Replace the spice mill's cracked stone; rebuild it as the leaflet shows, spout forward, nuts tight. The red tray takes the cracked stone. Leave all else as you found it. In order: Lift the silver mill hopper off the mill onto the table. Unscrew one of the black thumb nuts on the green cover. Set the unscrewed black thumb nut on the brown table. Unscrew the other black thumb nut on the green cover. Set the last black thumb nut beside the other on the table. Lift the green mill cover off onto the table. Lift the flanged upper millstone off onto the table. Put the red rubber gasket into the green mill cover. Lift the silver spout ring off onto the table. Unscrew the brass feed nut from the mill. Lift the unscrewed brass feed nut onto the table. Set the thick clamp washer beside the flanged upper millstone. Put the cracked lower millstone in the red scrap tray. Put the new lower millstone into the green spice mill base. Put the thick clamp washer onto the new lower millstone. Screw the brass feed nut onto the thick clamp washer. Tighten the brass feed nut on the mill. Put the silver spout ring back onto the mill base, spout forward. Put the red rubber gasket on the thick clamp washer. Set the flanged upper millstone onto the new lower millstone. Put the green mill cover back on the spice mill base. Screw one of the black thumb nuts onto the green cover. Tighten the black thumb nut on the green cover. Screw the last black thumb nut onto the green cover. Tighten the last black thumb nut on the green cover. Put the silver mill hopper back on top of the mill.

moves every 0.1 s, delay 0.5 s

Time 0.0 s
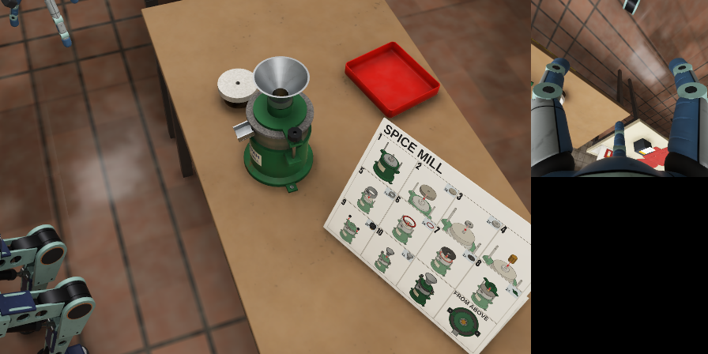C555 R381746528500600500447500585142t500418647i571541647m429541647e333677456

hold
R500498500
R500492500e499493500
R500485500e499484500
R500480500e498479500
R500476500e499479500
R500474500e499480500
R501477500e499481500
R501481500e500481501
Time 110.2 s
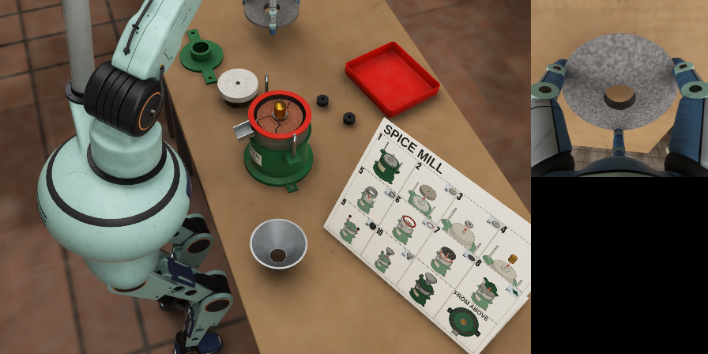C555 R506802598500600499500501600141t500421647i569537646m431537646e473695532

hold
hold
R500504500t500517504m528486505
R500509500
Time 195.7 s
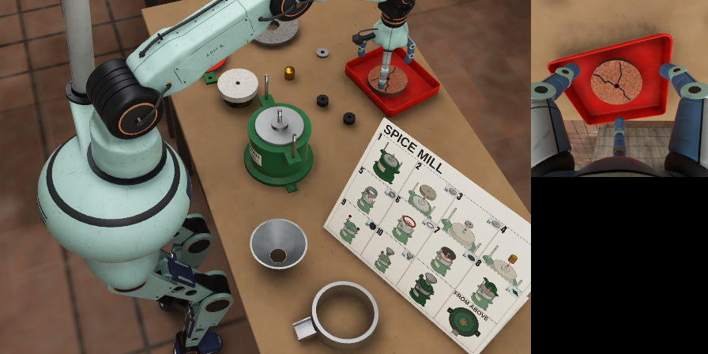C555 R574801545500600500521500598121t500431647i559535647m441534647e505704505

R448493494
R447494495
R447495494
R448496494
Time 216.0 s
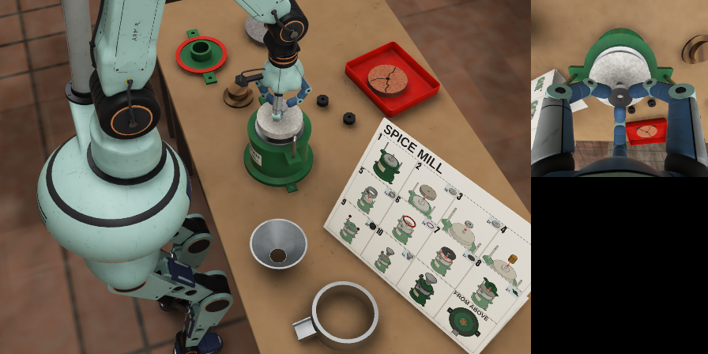C555 R507774485499600498521502598028t500479632i519511632m482512631e453647469

R500505500
R500505500
R501505500
R500505500
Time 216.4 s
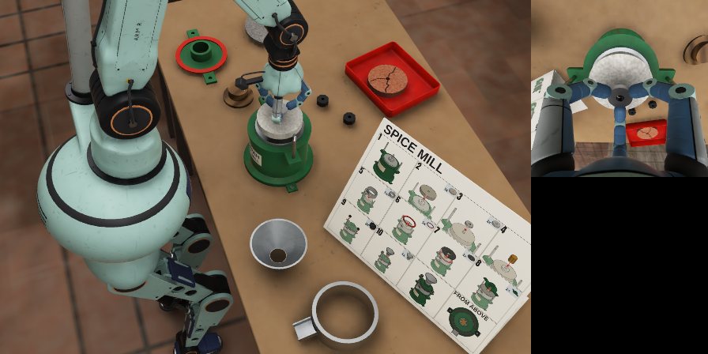C555 R507777485499600498521502598028t500479632i519511632m482512631e454647469

R500505500
R500506500i492496496m506496497
R500505500
R500504500
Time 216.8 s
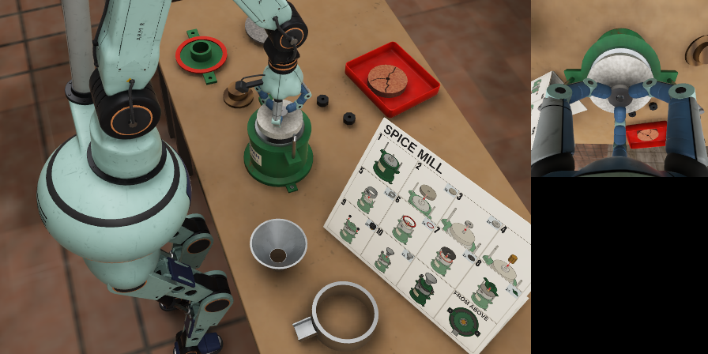C555 R507779485499600498521502598028t500479632i519511632m482512631e456648470

R500500500
hold
hold
hold
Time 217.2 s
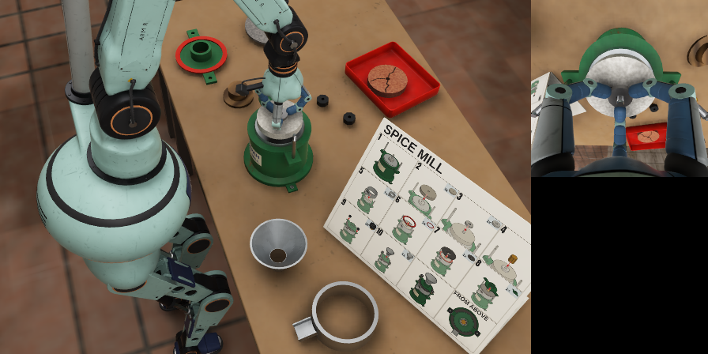C555 R507781485499600498521502598028t500479632i519511632m481512631e459649471

hold
hold
Rt500503498i496498498m504498499
R500500500499500500500t500501500i499500500m501500500
Rt500498500i502501500m498501500
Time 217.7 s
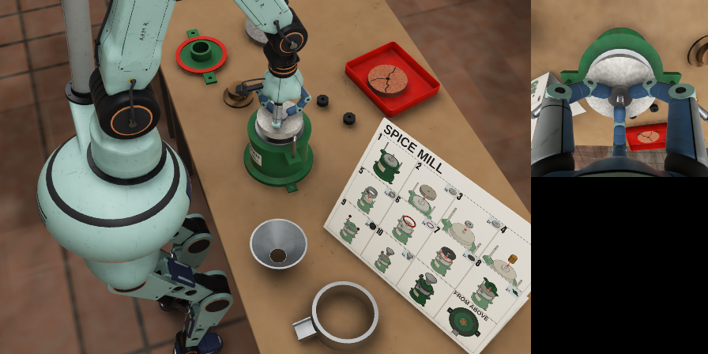C555 R507781485499600498521502598028t500479632i519511631m481511631e459649471

Rt500496500i503502500m496502500
Rt500491500i507504500m493504500
Ri508504501m492504501
Ri507504501m493504501
Ri506503501m494503501
Rm495503501
hold
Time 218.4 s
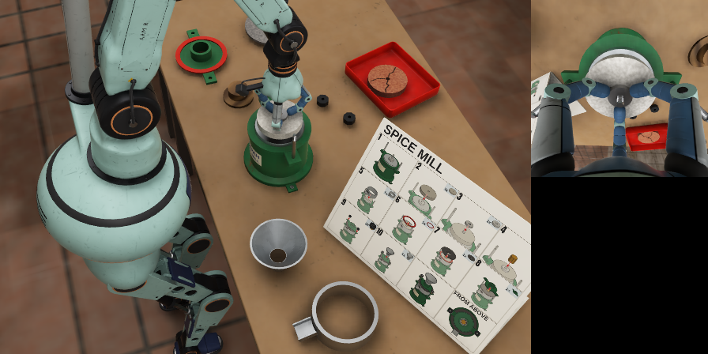C555 R507781485499600497521503598032t500476632i521512632m480512631e459649471

R500497500i502501502m497501502
R500491500m498501502
R500484500i498499501m502499501
R500477500i497498499m504498499
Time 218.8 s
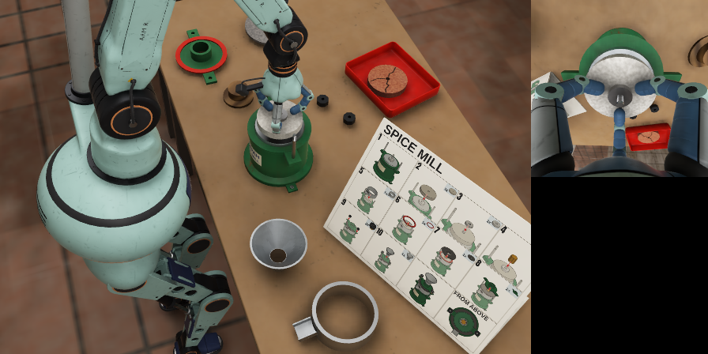C555 R507781485499600497521503598047t500469632i528516632m473516632e458649471

R500477500i497498499
R500483500
R500491500
R501496500
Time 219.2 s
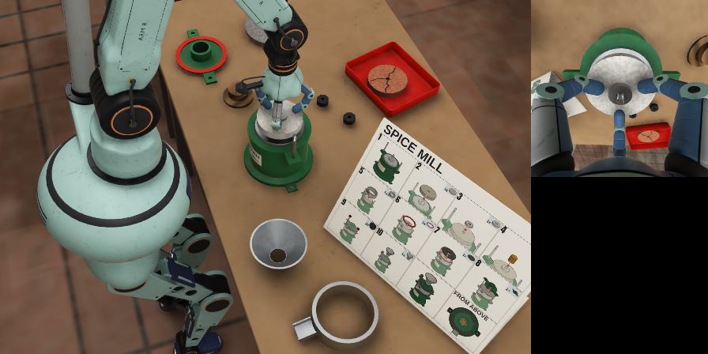C555 R507779485499600497521503598052t500469632i531518633m469518633e457648470

R500499500i499500500
hold
hold
Rt500498502i502501502m498501502
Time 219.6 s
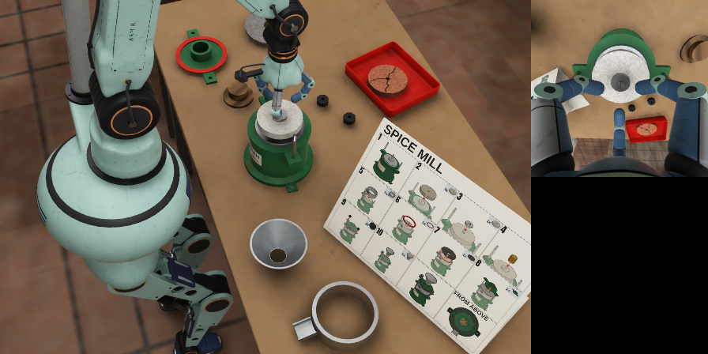C555 R507770485499600497521503598047t500469632i528516633m473516632e449646467

Rt500482508i516509509m484509509
Rt500453508i542524510m458524510
Rt500437498i558533498m442533498
Rt500445488i549528488m451528488
Ri531518484m470518484
Rt500486491
